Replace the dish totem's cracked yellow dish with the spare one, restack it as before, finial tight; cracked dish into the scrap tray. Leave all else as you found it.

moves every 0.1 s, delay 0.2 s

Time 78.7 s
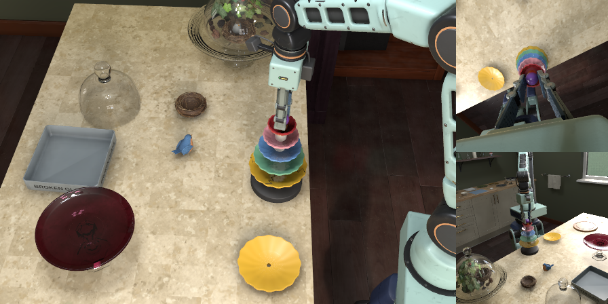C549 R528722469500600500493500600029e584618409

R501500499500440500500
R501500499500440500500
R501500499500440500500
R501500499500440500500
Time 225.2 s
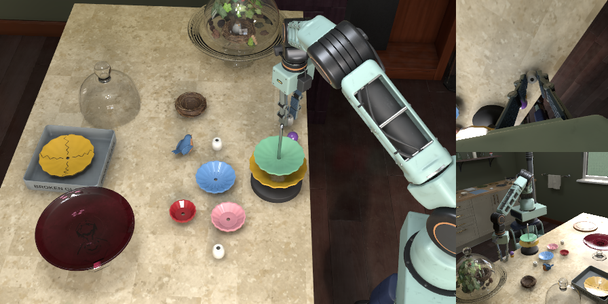C549 R538774520500600500575500566026e549659445

R499472496e501487489
R498464492e501482484
R497459484
R496457477
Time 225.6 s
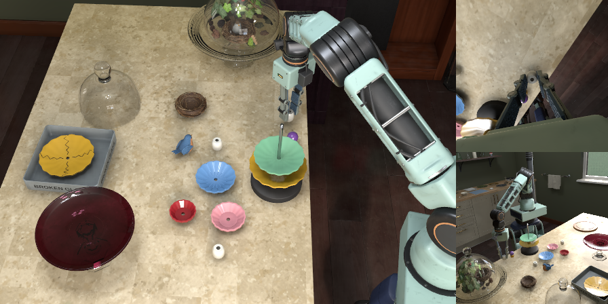C549 R538765519500600501575500567026e549653440

R494460470
R493464464
R492466462
R492466461
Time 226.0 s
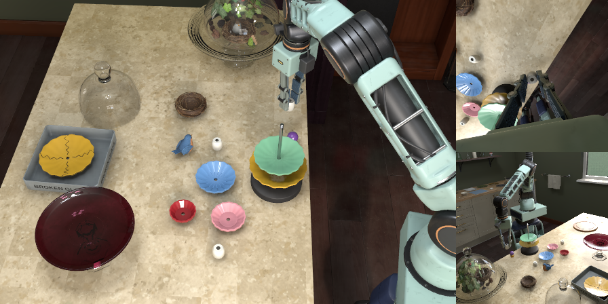C549 R536748507500600501575500567026e553639427

R492467462
R492468462
R492467462e518481469
R492468463
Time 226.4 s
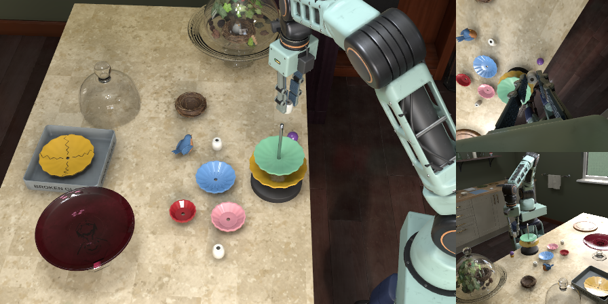C549 R532731488500600501575499567026e561628411

R493472467
R495477472
R496484479
R496491484499500500500
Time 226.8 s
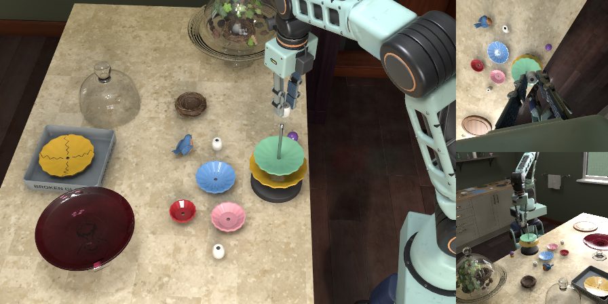C549 R530720475500600501575499566026e571621401

R497500490
R499506495
R499506498
hold
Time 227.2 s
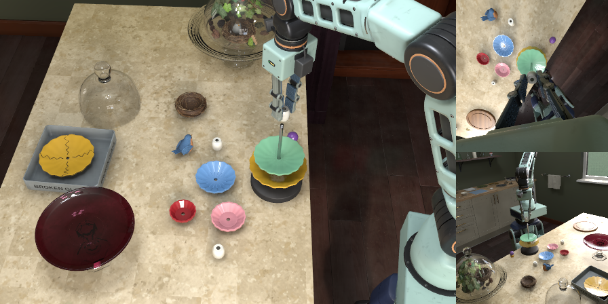C549 R529717469500600500575500566026e573620399

hold
hold
R500500501
R500502501
R500504500
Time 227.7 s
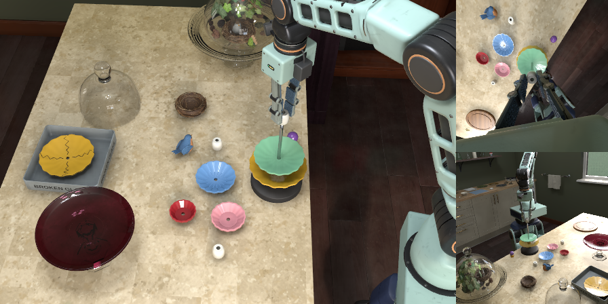C549 R528718469500600500575500566026e573620399

R500504500
R500504500
R500505500
R501505500
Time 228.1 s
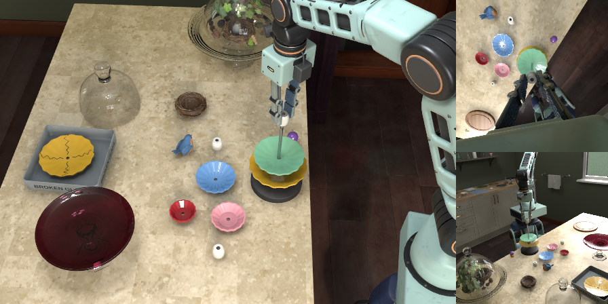C549 R528720469500600500575500566026e572620399

R501504500
R500504500
R500504500
R500504500
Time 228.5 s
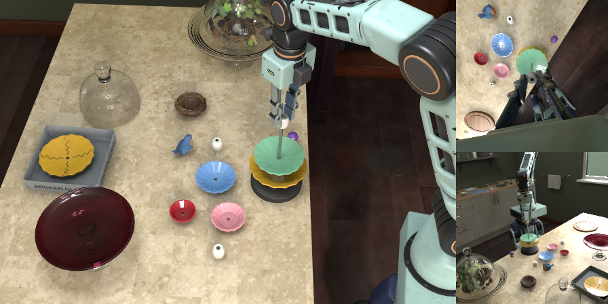C549 R528722469500600500575500566026e572621399

R500504500
R500504500
R500500500
hold
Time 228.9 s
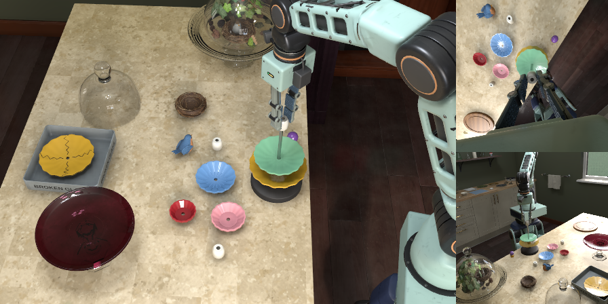C549 R528724469500600500575500566026e571621399

hold
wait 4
R499500500
R498501500
R499501499
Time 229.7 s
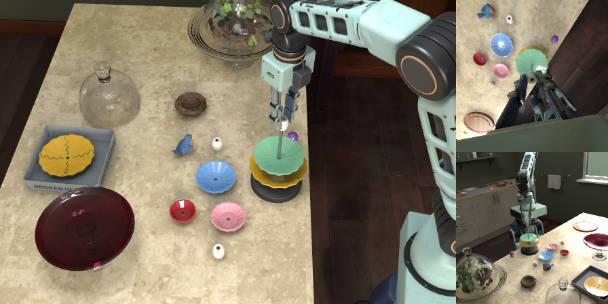C549 R528723469500600500575500566026e571621399

R500500498
R501500498
R502500499
R502500500
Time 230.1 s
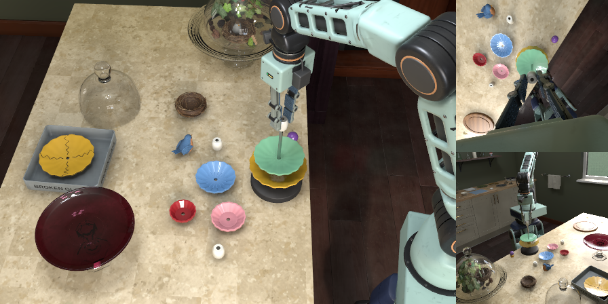C549 R528724469500600501575499566026e571621399

R502500501
R501500501
R500500501
hold
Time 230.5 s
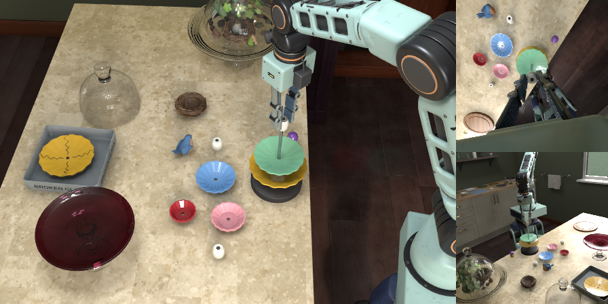C549 R529724469500600500575500567026e571621400

R499500499
hold
hold
hold
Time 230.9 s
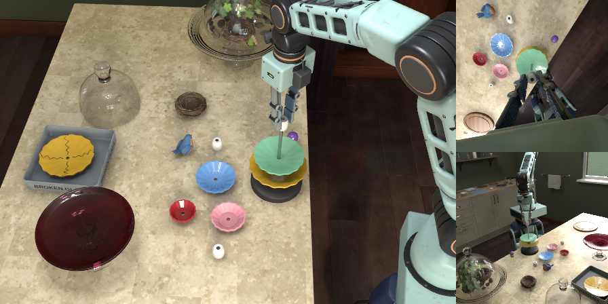C549 R528724469500600500575500566026e571621399

R500506500
R500514500
R500524500
R500530500
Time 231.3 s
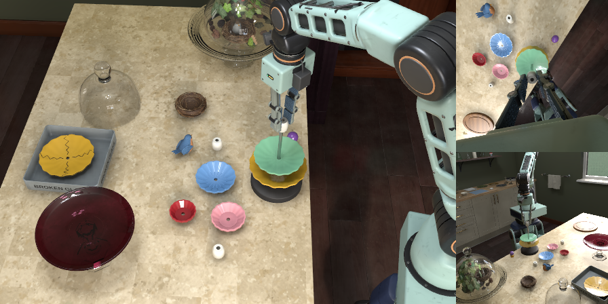C549 R528727469500600500575500566026e570621400

R501534500
R500535500
R500532500
R500526500
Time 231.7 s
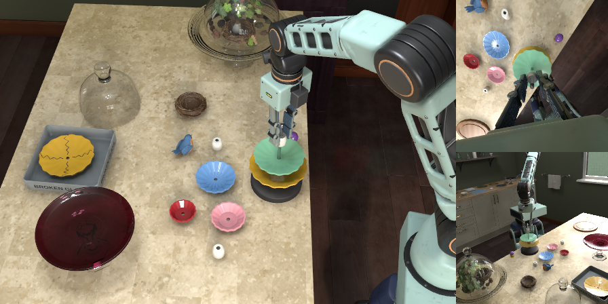C549 R528741469500600500575500566026e563625403

R501518500
R500511500
R500505500
R500502500
